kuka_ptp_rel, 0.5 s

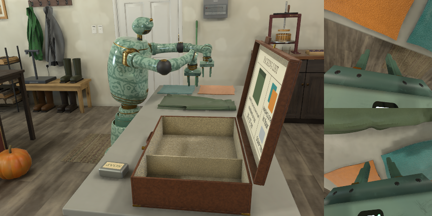R joints 96 39 -80 103 122 -107 15, 522 -150 79, 2 16 -99, -99 13 0, 46. L joints 103 32 -90 75 -122 106 -75, 614 184 74, 0 -5 -100, -99 -10 1, 46. Torso joints 208. Base. Camera 633 -2091 546, -16 94 -31, 99 16 -4

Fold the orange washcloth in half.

R: PTP_REL {A1 0.63, A2 -18.10, A3 2.27, A4 -33.81, A5 -0.98, A6 -3.69, A7 -19.85}
L: PTP_REL {A1 -0.72, A2 -11.93, A3 0.83, A4 -16.57, A5 2.55, A6 -2.42, A7 -7.26}
